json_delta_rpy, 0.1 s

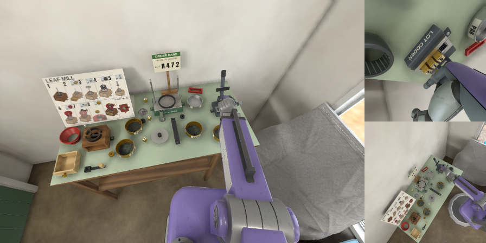R 678 -113 98, 51 -82 -28, 51 54 -67, 25, tips 15 17 122, 15 78 123, 7 36 86, -8 31 78, -18 32 70. Base. Camera 26 176 842, 55 4 -83, 7 -100 0

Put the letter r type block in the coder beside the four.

{"arm": {"position": {"x": 1.1, "y": -3.0, "z": 0.9}, "rotation": {"roll": -5.4, "pitch": 1.5, "yaw": 3.6}}}
